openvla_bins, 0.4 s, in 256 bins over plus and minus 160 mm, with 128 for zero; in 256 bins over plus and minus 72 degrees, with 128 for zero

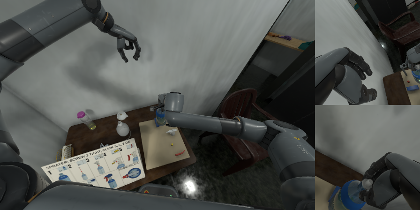R 28 15 631, -3 58 82, -15 -81 57, 15, tips 17 30 123, 25 65 125, 6 59 124, -14 43 56. L -124 -219 489, 1 66 75, -83 43 -36, 30, tips 16 -24 123, 26 -69 124, 6 -70 124, -13 -40 66. Base. Head 6 49. Camera 803, 0 -66 -75

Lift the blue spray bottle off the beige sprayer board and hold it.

127 128 128 128 128 128 1 129 128 128 128 128 128 128 128 128 128 128 128 128 128 128 128 128 128 80 128 128 128 128 128 128 128 128 128 128 128 128 128 128 119 128 128
